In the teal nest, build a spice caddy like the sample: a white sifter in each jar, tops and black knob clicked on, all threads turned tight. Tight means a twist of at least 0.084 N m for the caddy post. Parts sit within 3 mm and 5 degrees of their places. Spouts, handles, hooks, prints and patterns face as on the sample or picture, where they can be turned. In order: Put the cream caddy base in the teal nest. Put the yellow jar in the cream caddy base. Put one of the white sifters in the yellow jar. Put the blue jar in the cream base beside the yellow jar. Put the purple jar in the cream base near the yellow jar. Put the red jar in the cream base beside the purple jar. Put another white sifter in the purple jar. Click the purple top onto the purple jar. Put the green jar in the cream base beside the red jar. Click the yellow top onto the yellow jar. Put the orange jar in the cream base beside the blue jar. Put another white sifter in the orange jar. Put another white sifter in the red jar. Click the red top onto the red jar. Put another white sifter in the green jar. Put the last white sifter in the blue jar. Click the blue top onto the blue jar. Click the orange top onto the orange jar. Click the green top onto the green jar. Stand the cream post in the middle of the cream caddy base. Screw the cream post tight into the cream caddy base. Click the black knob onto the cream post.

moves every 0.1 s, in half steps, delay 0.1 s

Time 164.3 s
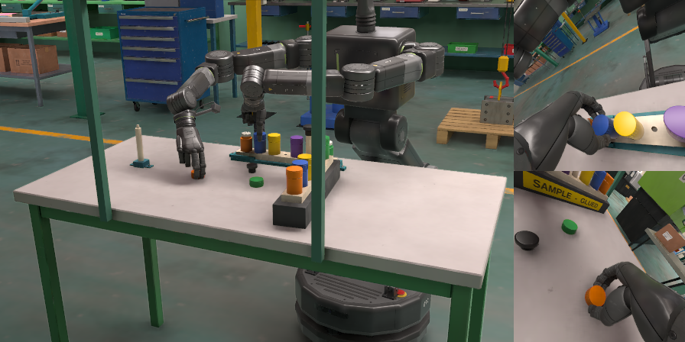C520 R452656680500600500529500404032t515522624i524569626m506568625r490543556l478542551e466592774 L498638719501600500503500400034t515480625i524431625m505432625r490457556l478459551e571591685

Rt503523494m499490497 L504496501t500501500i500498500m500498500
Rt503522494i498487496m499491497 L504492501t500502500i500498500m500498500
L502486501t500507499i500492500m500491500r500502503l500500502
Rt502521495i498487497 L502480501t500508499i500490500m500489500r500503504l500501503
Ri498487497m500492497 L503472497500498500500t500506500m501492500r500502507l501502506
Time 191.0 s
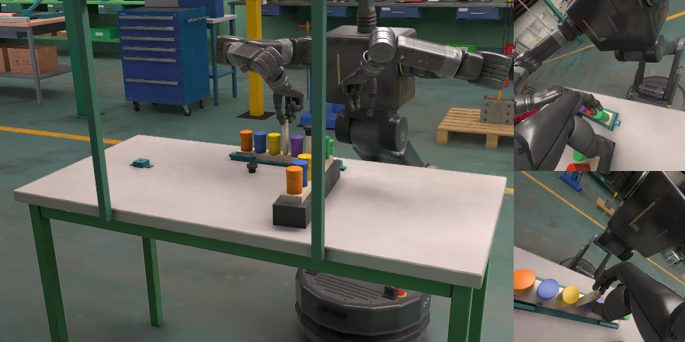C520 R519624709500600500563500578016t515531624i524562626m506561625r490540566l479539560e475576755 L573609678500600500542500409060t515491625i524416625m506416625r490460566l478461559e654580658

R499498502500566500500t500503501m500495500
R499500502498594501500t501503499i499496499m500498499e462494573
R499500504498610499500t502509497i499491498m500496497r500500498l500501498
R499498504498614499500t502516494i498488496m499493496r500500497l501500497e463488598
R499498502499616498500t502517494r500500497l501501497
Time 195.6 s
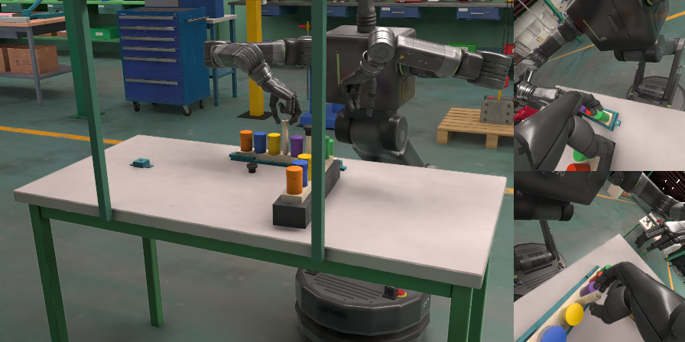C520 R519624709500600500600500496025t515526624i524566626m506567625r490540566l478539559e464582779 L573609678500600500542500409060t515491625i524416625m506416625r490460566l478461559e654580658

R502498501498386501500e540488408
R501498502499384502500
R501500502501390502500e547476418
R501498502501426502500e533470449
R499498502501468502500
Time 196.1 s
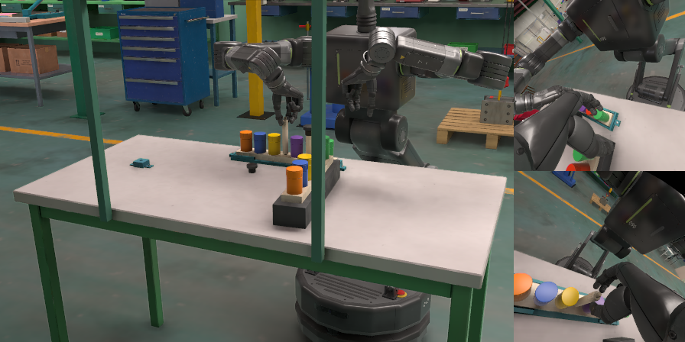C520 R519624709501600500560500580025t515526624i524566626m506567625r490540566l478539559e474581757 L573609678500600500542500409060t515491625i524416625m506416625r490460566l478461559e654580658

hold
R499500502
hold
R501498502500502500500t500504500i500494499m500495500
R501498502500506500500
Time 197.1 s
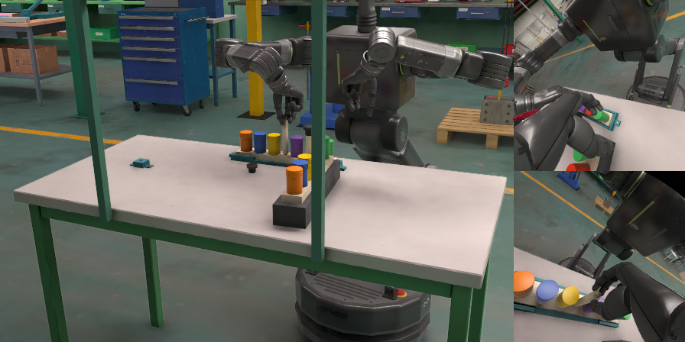C520 R519624709500600500564500577014t515531624i524561625m506559626r490540566l478539559e475578756 L573609678500600500542500409060t515491625i524416625m506416625r490460566l478461559e654580658

R501500502500538500500t501509497i499493498m500496497r500500498l501500498
R499500504500538500500t502511497m500495497r500500497
R501498504500536500500t502512496i499493498m500494497r500500497l501500497
R501498502500538500500t502512496r500500497
R501498502498538501500t502513496i499493498r500500497l500500498e485496533
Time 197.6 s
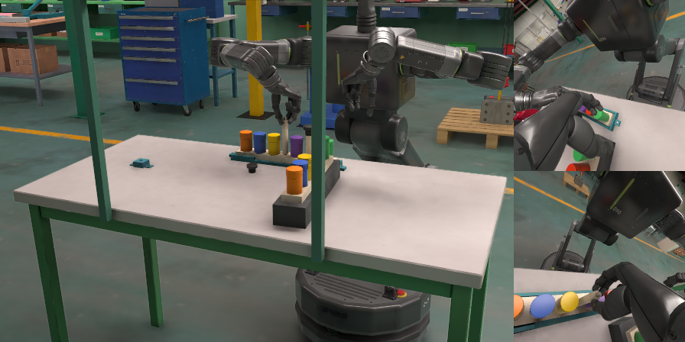C520 R519624709499600501586500552011t514533624i524560625m507558625r490540563l479539557e471578762 L573609678500600500542500409060t515491625i524416625m506416625r490460566l478461559e654580658

R499498502498550501500r500500497l500500498
R499498502498578501500m499494498r500500497l500500498
R499498502499602498500t502514496i498492498r500501497l500501498e469488590
R501498504498612499500l500501498
R501498502498610501500t503516495i498491497m500494497r500501498l500501498
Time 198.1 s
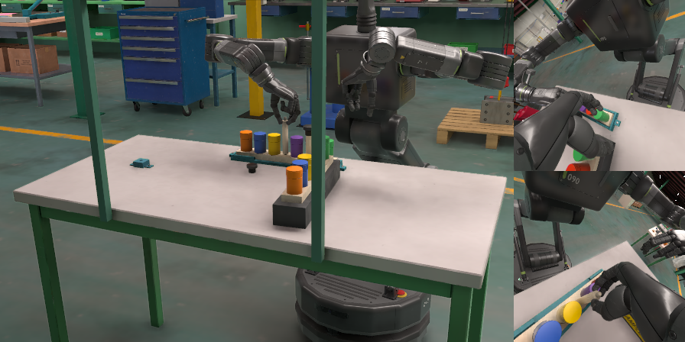C520 R519624709499600500600501500010t514533624i524559625m506557625r490540559l479540554e465577776 L573609678500600500542500409060t515491625i524416625m506416625r490460566l478461559e654580658

R501498502500602500500t503517494m500493497e491470571
R502498501499596498500r500501498l500501499e499452556
R502498501498588499500l500501499
R502498501498582501500r499501499
R502498501500580500500
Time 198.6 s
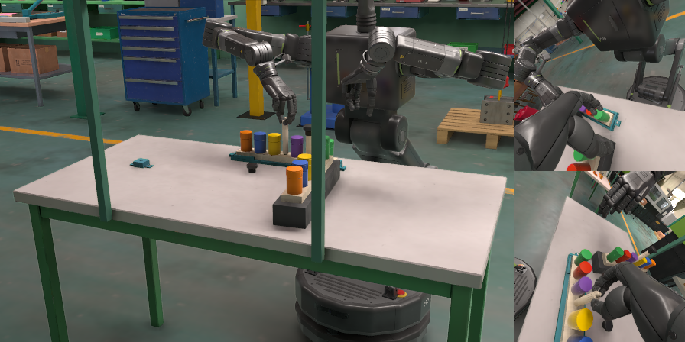C520 R519624709499600500558500418010t514533624i524559625m506557625r490542556l478542551e463568793 L573609678500600500542500409060t515491625i524416625m506416625r490460566l478461559e654580658

R502498501500580500500
R502498501500580500500e506490476
R502498501500582500500e501520454
R502498499500594500500
R504498499500604500500
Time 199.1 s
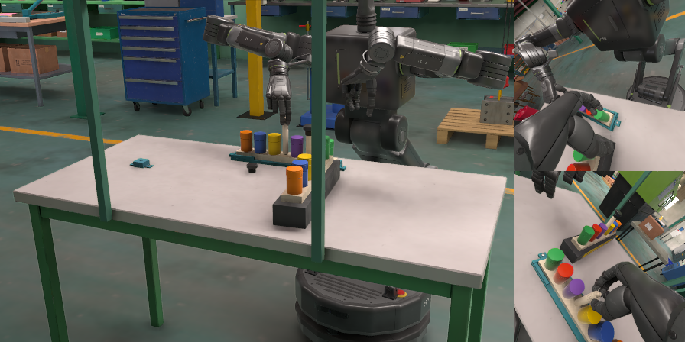C520 R519625709500600500491500400010t514533624i524559625m506557625r490542556l478542551e465564791 L573609678500600500542500409060t515491625i524416625m506416625r490460566l478461559e654580658

R504498499501610502500
R504498499501602502500e552462390
R504498499501566502500
R502498499501528502500t505517494i498491497r500501500
R502498501
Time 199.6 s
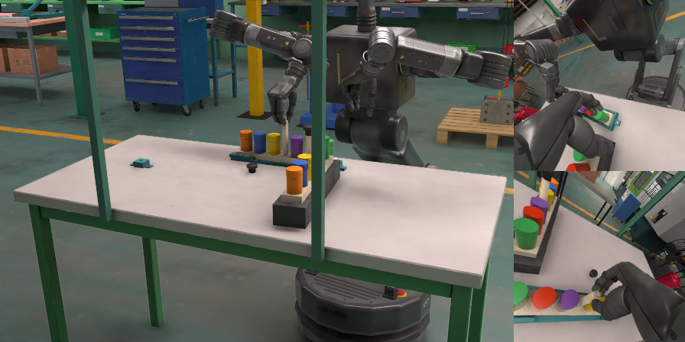C520 R519624709500600499425499434010t513534624i524559625m506558625r490542556l478542551e473558769 L573609678500600500542500409060t515491625i524416625m506416625r490460566l478461559e654580658

hold
Rt504516495
R502498499502498499500t502508498i499495499m500497499
R502498499502494499500t499500500i501500500m500501500
R502498499500492500500t500499500i500501500
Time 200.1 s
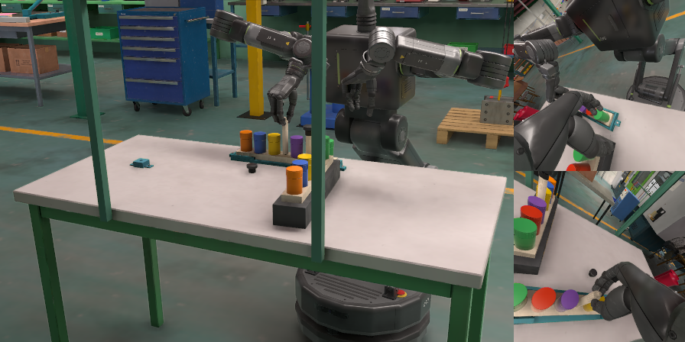C520 R519624709500600500425500434011t514533624i524560626m506558625r490543556l478542551e473558768 L573609678500600500542500409060t515491625i524416625m506416625r490460566l478461559e654580658

R502498501500490500500t500499500i500502500m500502500
R502498501502482501500t501498500i499502500m500502500
R502498501502470501500t501497500i500503500m500503500
R502500501500446500500t501494500i500505500m500508500r500500503l500499501e475516553
R501500502500416500500r500499504l501498505
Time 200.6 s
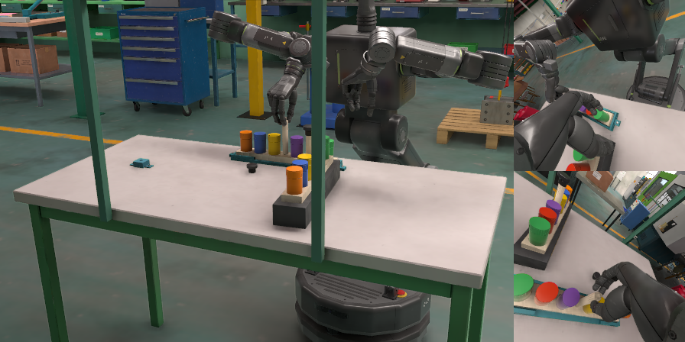C520 R519624709500600500438500421018t514529624i524563626m506562625r490543556l478542551e471559771 L573609678500600500542500409060t515491625i524416625m506416625r490460566l478461559e654580658

R497498503500400500500t501498500m500504500r500498507l500499504e466528599
R497498505500400500500l501498504e476520590
R499498502500406500500m500499500r500500503l501498503
R500498500499414498500r500500502l501499503
R499496498499418498500r500500502
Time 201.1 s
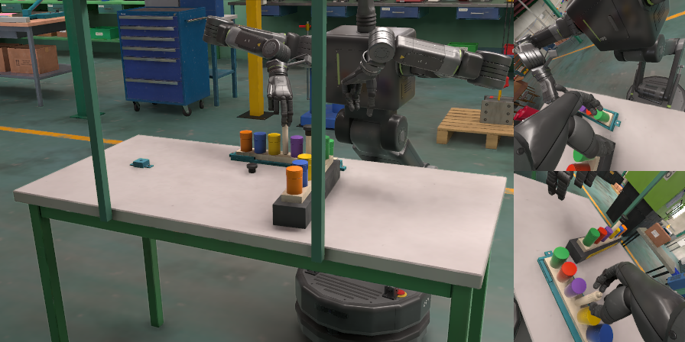C520 R519625709499600501516501401026t515526624i524567626m506567625r490541564l479538557e464564791 L573609678500600500542500409060t515491625i524416625m506416625r490460566l478461559e654580658

R500498500500420500500
R501498502500418500500r500499501l500500501e489554491
R501498502500412500500e490576472
R501500502500404500500
R501500502500394500500
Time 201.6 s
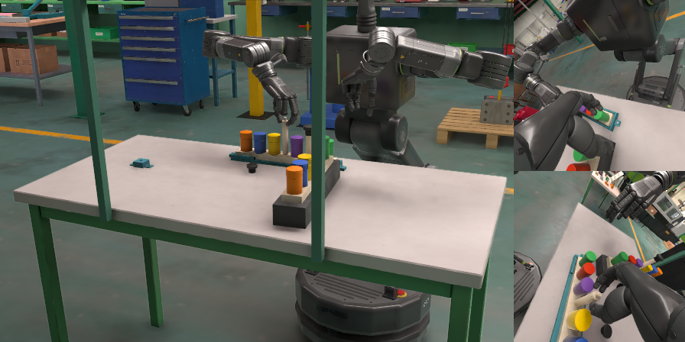C520 R519624709499600500578501437026t515526624i524567626m506567625r490540566l478538559e462576791 L573609678500600500542500409060t515491625i524416625m506416625r490460566l478461559e654580658

R502498501500388500500
R502498501500386500500e524516408
R502498501500386500500
R501498502500386500500e539492404
R501498502500384500500
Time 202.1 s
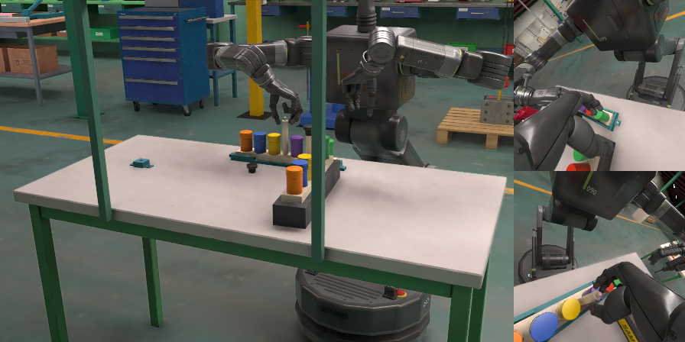C520 R519625709500600500596500529026t515526624i524567626m506567625r490540566l478538559e467583771 L573609678500600500542500409060t515491625i524416625m506416625r490460566l478461559e654580658

R501498502499384502500e548474414
R501498502501414502500e539468439
R501498502501456504500
R499498502
hold
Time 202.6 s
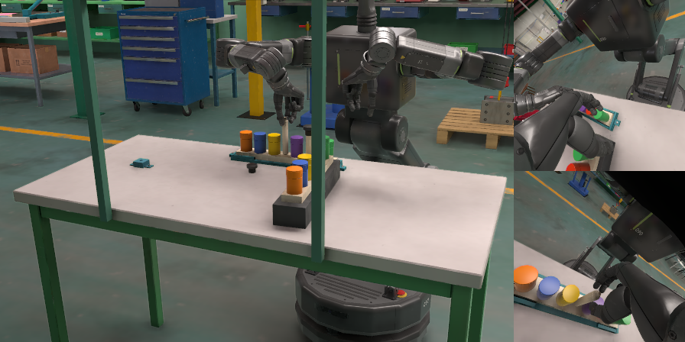C520 R519624709500600500554500584026t515526624i524567626m506567625r490540566l478538559e476578754 L573609678500600500542500409060t515491625i524416625m506416625r490460566l478461559e654580658

hold
hold
Ri500498500m500499500
R501498502500504500500t500504501i500493500m500495500
R501498504500508500500m500495500
R499498504499512498500t500505500i500493499m500495500
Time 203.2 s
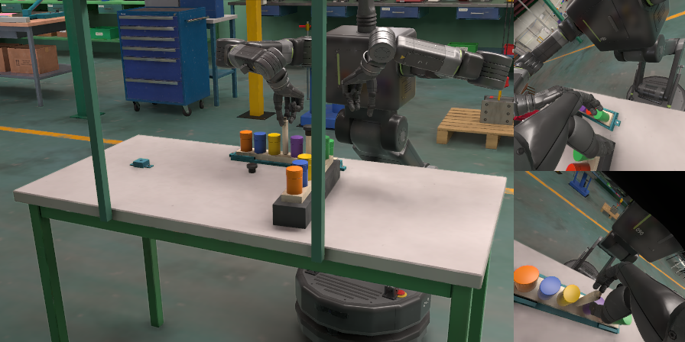C520 R519625709499600500555500583023t515527624i524564626m506565625r490540566l478538559e476578754 L573609678500600500542500409060t515491625i524416625m506416625r490460566l478461559e654580658

R499498502498516499500t500506500i500497500m500495500
R499498502498524501500t500506500i500499500m500495500
R501498502500538500500t500501500m500494500e486498523
R501500502500568500500t501506498i499494498m500497498
R499500502500596500500t502513495i499491497m499495496r500501498l501501498e462496573
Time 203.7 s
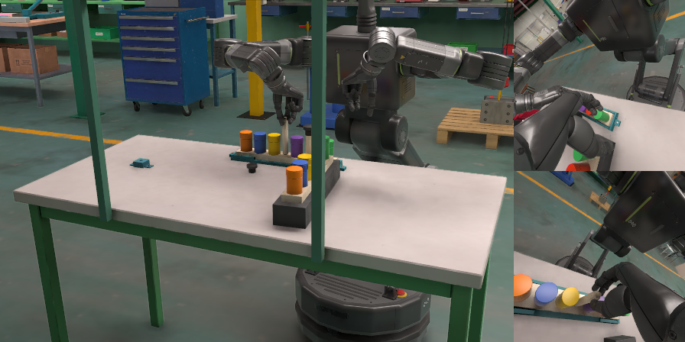C520 R519624709500600500570500571013t515532625i524560626m506559626r490540566l478538559e474578758 L573609678500600500542500409060t515491625i524416625m506416625r490460566l478461559e654580658

R499498502498610501500t502517494i498491497m499495496r500500497
R499498502498612501500t502517494i498490497m500494497r500500497l501501497e463488598
R501498504498614499500t503518494i497489496m500493497r500500497
R501498502498612499500t503519494r500500497l500500498
R501498502498606499500r500500497l500500498e487474580
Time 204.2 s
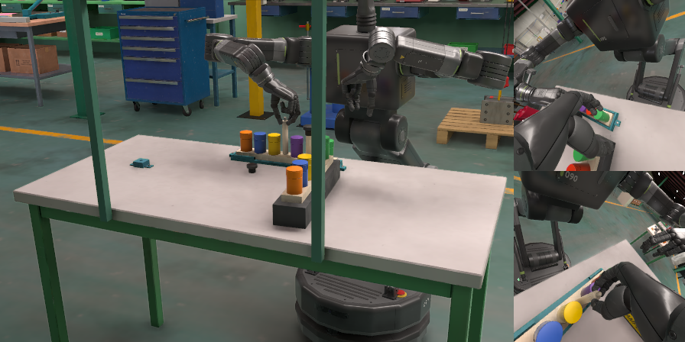C520 R519625709499600500600501498010t514534624i524559626m506558625r490540563l479540556e465576779 L573609678500600500542500409060t515491625i524416625m506416625r490460566l478461559e654580658

R501498502500600500500r500500497l500500498e497452563
R502496501499592498500
R502498501498584499500r500501497l500501498
R502498501498580501500e510454514
R502498501500580500500
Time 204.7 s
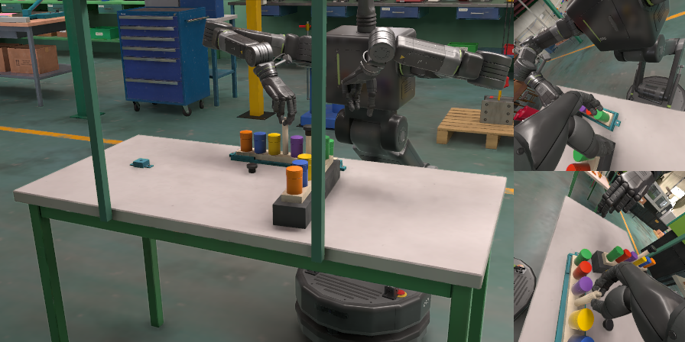C520 R519625709500600500556500417010t514533624i524559626m506557625r490541558l479540553e463567794 L573609678500600500542500409060t515491625i524416625m506416625r490460566l478461559e654580657

R502498501500578500500r500501499l500501499e507484481
R502498501500580500500e500514465
R502498499500588500500e500524442
R502498499500602500500t504519493i498489496r499501499
R502498499500610500500
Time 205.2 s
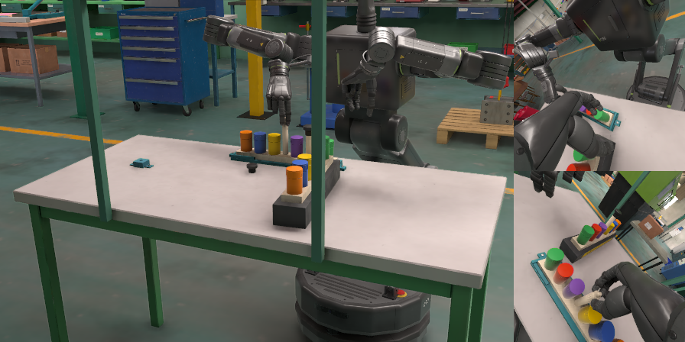C520 R519625709500600500489500401010t514534624i524559626m506557625r490542557l478542551e465565788 L573609678500600500542500409060t515491625i524416625m506416625r490460566l478461559e654580658

R504498499500612500500e550460384
R504496499501582502500
R502496501501542502500e529476454
hold
R501498502
